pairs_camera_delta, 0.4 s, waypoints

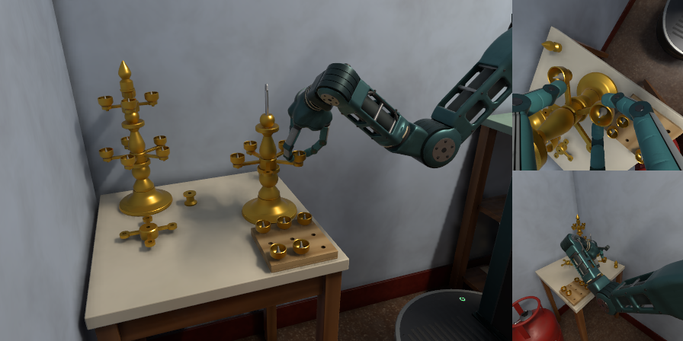R 109 -52 968, -11 70 71, 29 70 -65, 56, tips 0 -56 152, 13 8 154, -33 19 153. Base. Camera 1252, -3 -91 -41

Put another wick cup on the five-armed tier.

position x=-1 y=-15 z=+42 rotation rx=-0.6 ry=-14.1 rz=-6.4 grip=-14 thumb thumb_x=+0 thumb_y=+0 thumb_z=+0 index index_x=-2 index_y=-2 index_z=-2 middle middle_x=+4 middle_y=-2 middle_z=-1 | base forward=+0 left=+0 turn_left=+0.0
